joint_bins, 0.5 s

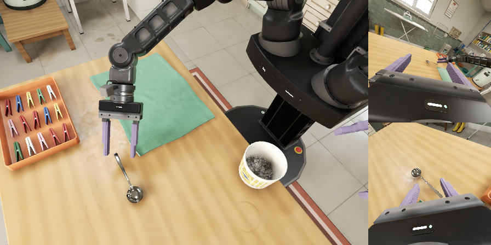R joints -7 67 -14 52 50 43 91, 778 -17 66, 42 62 -66, 83 -56 0, 64. L joints 20 -23 -35 145 75 57 54, 411 331 283, 91 -38 -19, -33 -91 24, 110. Torso joints 524. Camera 799 304 659, -33 -45 -83, -86 51 6

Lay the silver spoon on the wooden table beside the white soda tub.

125 155 129 104 129 119 137 83 128 128 128 128 128 128 128 255 128
